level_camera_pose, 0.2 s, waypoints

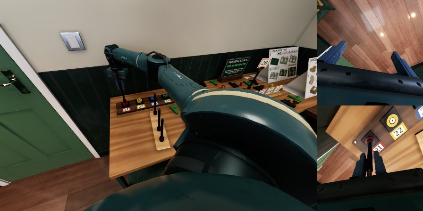R -233 348 587, -1 100 -1, 98 1 -22, 19. L -473 282 -277, -1 100 0, -50 0 -86, 110. Base. Head -53 40. Camera 503, 0 64 77, 100 0 0
R442587397499600499598501478019 L382571181499600500450500414110 B500500500 E500500

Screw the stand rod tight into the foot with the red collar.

R442587397499600500596501529019
